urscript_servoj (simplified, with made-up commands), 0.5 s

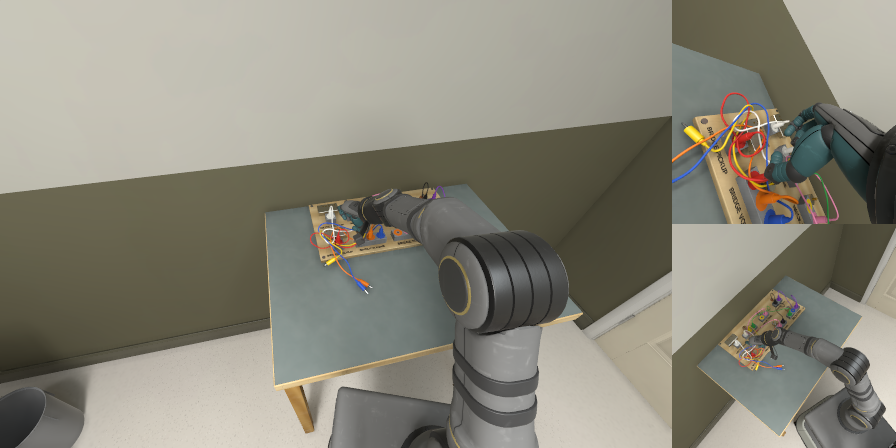R joints -17 24 0 102 62 19 -87, 554 210 110, 22 4 -97, 66 73 18, 16, tips 14 19 91, 14 60 91, 5 36 63. Torso joints 540. Base. Camera 19 171 654, 69 10 -71, 15 -99 0
servoj([-0.2911, 0.4113, -0.0015, 1.7742, 1.0797, 0.3279, -1.5111])
rq_move(203)
set_thumb([0.014, 0.019, 0.091])
set_index([0.014, 0.060, 0.091])
set_middle([0.005, 0.036, 0.063])
set_torso([0.540])
set_base([0.000, 0.000, 0.0000])

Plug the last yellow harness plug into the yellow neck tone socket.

servoj([-0.3283, 0.6336, -0.0883, 1.4693, 0.8708, 0.8046, -1.1527])
rq_move(204)
set_thumb([0.013, 0.019, 0.090])
set_base([0.000, 0.000, 0.0001])
